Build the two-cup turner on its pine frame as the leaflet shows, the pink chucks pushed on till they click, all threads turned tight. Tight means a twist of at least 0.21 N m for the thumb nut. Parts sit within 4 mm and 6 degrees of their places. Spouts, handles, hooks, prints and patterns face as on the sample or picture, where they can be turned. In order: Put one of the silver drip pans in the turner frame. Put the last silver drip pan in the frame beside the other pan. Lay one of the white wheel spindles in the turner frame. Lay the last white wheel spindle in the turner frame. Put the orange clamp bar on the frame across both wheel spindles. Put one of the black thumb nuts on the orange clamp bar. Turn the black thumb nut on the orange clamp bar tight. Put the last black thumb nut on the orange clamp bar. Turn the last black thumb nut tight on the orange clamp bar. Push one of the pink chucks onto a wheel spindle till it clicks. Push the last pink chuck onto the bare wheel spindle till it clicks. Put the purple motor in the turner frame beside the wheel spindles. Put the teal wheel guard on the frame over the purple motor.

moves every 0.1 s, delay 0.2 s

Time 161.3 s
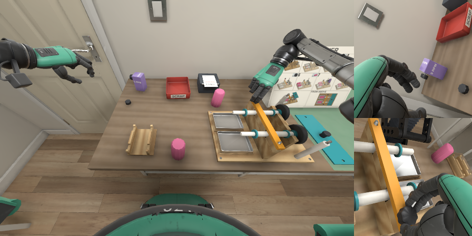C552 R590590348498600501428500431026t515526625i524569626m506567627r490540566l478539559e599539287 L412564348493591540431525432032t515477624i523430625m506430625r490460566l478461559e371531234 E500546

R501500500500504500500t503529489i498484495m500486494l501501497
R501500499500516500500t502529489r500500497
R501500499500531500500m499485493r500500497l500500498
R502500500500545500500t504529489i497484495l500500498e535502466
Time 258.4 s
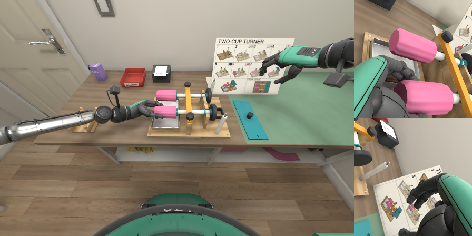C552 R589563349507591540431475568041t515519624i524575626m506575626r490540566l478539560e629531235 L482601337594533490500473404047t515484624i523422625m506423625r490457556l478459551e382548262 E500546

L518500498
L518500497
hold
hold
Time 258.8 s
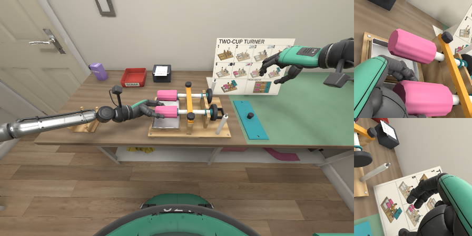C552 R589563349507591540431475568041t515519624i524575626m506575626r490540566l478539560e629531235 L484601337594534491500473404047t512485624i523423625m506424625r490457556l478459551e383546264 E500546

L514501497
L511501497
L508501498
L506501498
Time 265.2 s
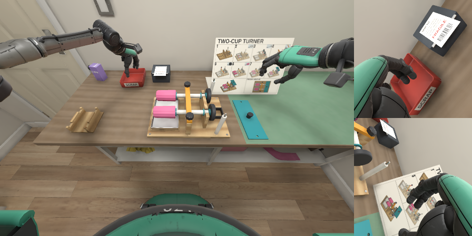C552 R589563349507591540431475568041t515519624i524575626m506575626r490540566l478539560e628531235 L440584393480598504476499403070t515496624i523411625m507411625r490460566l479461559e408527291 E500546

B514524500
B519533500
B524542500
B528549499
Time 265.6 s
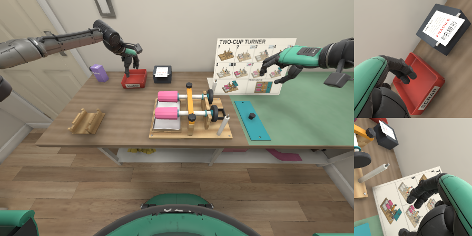C552 R589564349507591541431474568041t515519624i524575626m506575626r490540566l478539560e627531235 L440583394479598505476500403070t515496624i523411625m507411625r490460566l479461559e407527292 E500546

B531554499
B533557499
B535560500
B536561500
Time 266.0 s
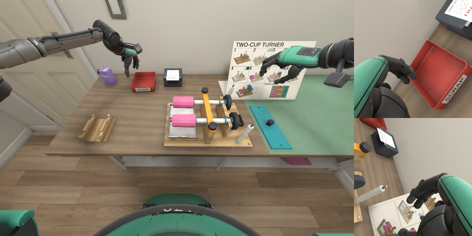C552 R589564349507591540431475568041t515519624i524575626m506575626r490540566l478539560e628531235 L440583393480598504476499403070t515496624i523411625m507411625r490460566l479461559e408527291 E500546

B535560500
B533557500
B530553500
B527546500
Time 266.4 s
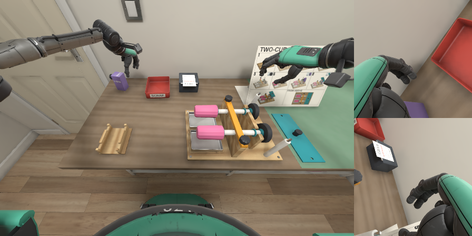C552 R589563349507591540431475568041t515519624i524575626m506575626r490540566l478539560e628531234 L440584393480598504476499403070t515496624i523411625m507411625r490460566l479461559e408527291 E500546

B523539499
B518530499
B512521500
B506511501
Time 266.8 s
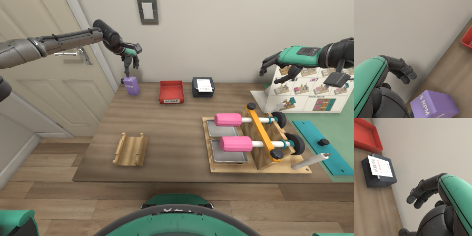C552 R589563349507591540431475568041t515519624i524575626m506575626r490540566l478539560e629531234 L440584393480598504476499403070t515496624i523411625m507411625r490460566l479461559e409527291 E500546

hold
hold
hold
hold
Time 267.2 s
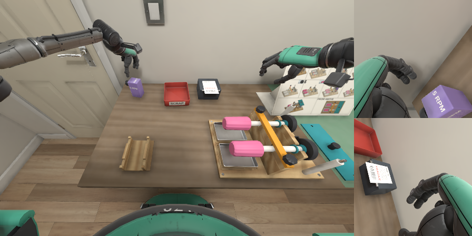C552 R589563349507591540431475568041t515519624i524575626m506575626r490540566l478539560e629531234 L440584393480598504476499403070t515496624i523411625m507411625r490460566l479461559e409527291 E500546

hold
hold
hold
hold
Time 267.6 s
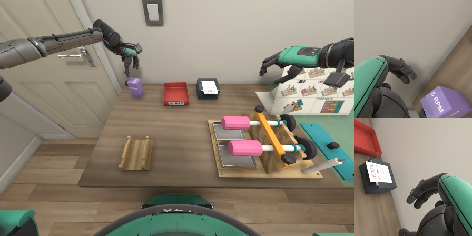C552 R589564349507591540431475568041t515519624i524575626m506575626r490540566l478539560e628531234 L440584393480598504476499403070t515496624i523411625m507411625r490460566l479461559e408527291 E500546

L499504499
L496510499
L495515499
L496514499
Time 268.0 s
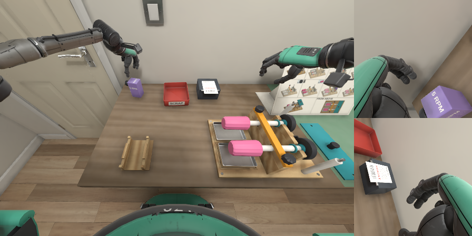C552 R589563349507591540431475568041t515519624i524575626m506575626r490540566l478539560e628531235 L440584393480598504476499403070t515496624i523411625m507411625r490460566l479461559e408527291 E500546

L498509499
hold
hold
L501505500
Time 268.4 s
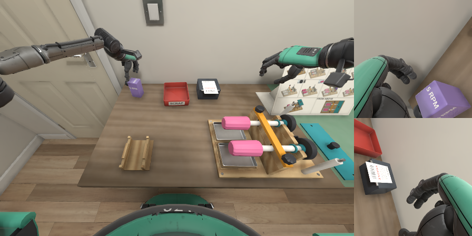C552 R589563349507591540431475568041t515519624i524575626m506575626r490540566l478539560e628531234 L438589393480598504476499403070t515496624i523411625m507411625r490460566l479461559e407529291 E500546

L500510500t500497500i500503500m500503500
L500516500i500502500m500502500
L500519500501500500500t500489500i500505500m500505499r500500499l500500499
L500519500t500499500i500501500m500501500r499500500l501500500
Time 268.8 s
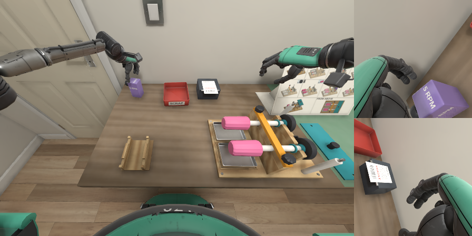C552 R589563349507591540431475568041t515519624i524575626m506575626r490540566l478539560e628531235 L438592393480598504476499403068t515495624i523412625m507412625r490460566l479461559e407530291 E500546

L500517499t500491500i500506500m500505500r500500499l500500499
L500514500t500503500i501500500m500500501r500500501l500500501
L500512500i500499500
Li500498500m500498500
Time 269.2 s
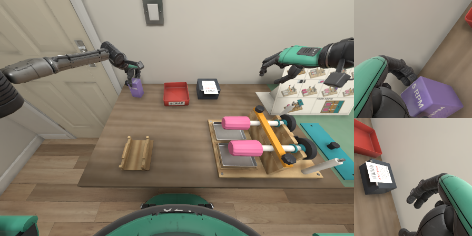C552 R589563349507591540431475568041t515519624i524575626m506575626r490540566l478539560e628531234 L439600393480598505476500403057t515488625i523416625m507416625r490460565l479461559e408534291 E500546

L500502500
hold
Lt500495500i500505500m500505500
hold
Li500505500m500505500
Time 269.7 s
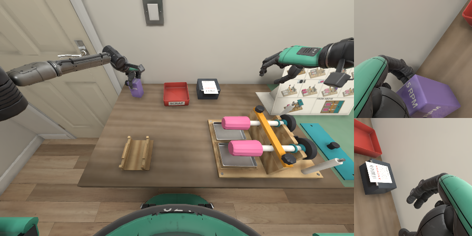C552 R589563349507591540431475568041t515519624i524575626m506575626r490540566l478539560e628531234 L439602393480598505476500403062t515492625i524415625m507415625r490460566l478461560e408535292 E500546

Lt500496500i500505500m500505500
Lt500496500i500505500m500505500
Li500505500m500505500
Lt500501500i500499500m500501500
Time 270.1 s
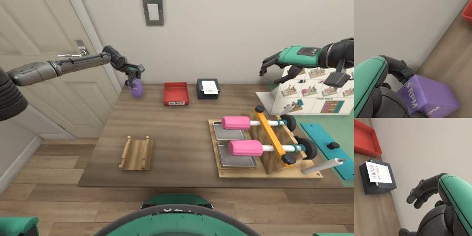C552 R589563349507591540431475568041t515519624i524575626m506575626r490540566l478539560e628531234 L439602393480598505476500403051t515487625i524421625m506420625r490460566l478461560e408535292 E500546

Lt500492499i500503500m500503499r500500499l501500499
Lt501482497i499507499m500507498r500500497l501500497
Lt501476495i499512498m499511497
Lr500500497
Lt501476495i499513498m499513497r500500497l501500497
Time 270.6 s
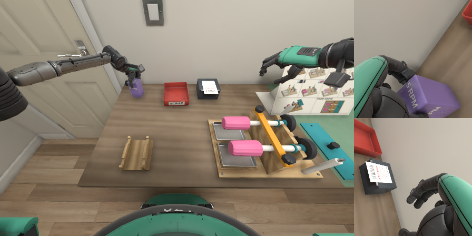C552 R589563349507591540431475568041t515519624i524575626m506575626r490540566l478539560e628531235 L439602393480598505476500403045t515484624i524423625m507423625r490460564l479461558e408535292 E500546

Lr500500497
Lr500500497
Lr500500497l500500498
hold
Lr500499497l500500498
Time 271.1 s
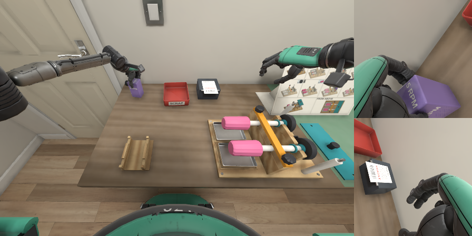C552 R589563349507591540431475568041t515519624i524575626m506575626r490540566l478539560e628531235 L439602393480598505476500403044t515484624i524424625m506424625r491460560l479461554e408535292 E500546

L499499500
hold
Lr499499499l500499499
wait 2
L500493500r500499499l500499499
L501486499e499490500
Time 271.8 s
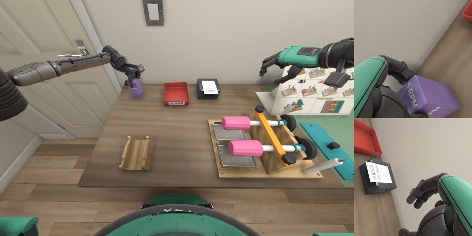C552 R589563349507591540431475568041t515519624i524575626m506575626r490540566l478539560e628531234 L438602393480598505476500403044t515484624i524424625m506424625r490459557l479460552e408535292 E500546

L508476495500499500500
L516470490500498501500
L525464485500496501500
L530462482500495500500
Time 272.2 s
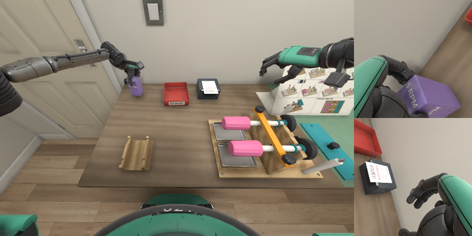C552 R589563349507591540431475568041t515519624i524575626m506575626r490540566l478539560e628531234 L439598392480598505476500403044t515484624i524424625m506424625r490458556l478459551e408532291 E500546

L533461480500495500500
L534462480500495500500e506479501
L536463479499495500500e510478502
L536465479499495500500e513479503
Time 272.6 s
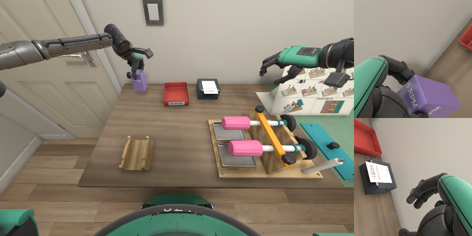C552 R589564349507591540431475568041t515519624i524575626m506575626r490540566l478539560e628531234 L450583386479598504482500402044t515484624i524424625m506424625r490458556l478459551e407525290 E500546

L536466478500495500500
L537467478500496500500
L539470476499496500500
L539472477499495500500
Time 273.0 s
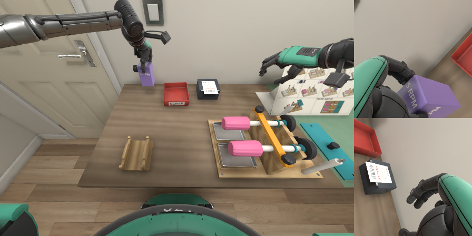C552 R589564349507591540431475568041t515519624i524575626m506575626r490540566l478539560e628531234 L465569377479598503490501401044t515484624i524424625m506424625r490458556l478459551e411517291 E500546

L539480477500495500500
L536489479500496500500e522488504
L526499484500497501500
L514505491
